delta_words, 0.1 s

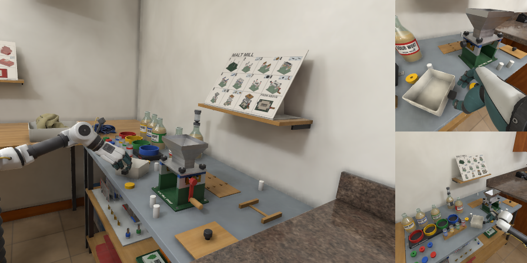R -295 399 1008, 14 84 52, 97 0 -26, 38, tips 15 20 125, 24 73 125, 6 74 125, -10 40 66, -21 39 60. Base. Camera 471, 2 22 98, 100 -8 0

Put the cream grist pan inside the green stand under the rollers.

R down 18 away 9 cw 1 close 1t500500500i500500500m500500500r500500500l500500499 B500500500
